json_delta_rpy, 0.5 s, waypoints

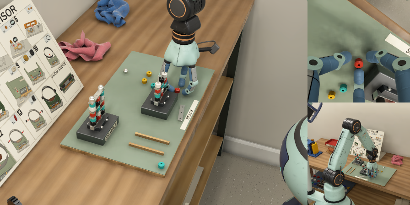R 387 -78 30, -2 3 -100, -3 100 3, 27, tips 0 -21 146, 19 11 146, -19 11 147. Base. Camera 112 955 815, 25 -74 -62, -94 -35 4

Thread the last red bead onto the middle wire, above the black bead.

{"arm": {"position": {"x": 3.1, "y": 3.3, "z": -4.0}, "rotation": {"roll": -2.0, "pitch": -0.3, "yaw": 0.0}, "grip": 0.18, "thumb": {"thumb_x": 0.0, "thumb_y": 2.0, "thumb_z": 0.0}, "index": {"index_x": -1.9, "index_y": -1.0, "index_z": 0.0}, "middle": {"middle_x": 2.3, "middle_y": -1.5, "middle_z": -0.1}}, "base": {"forward": -0.4, "left": 0.1, "turn_left": 0.0}}
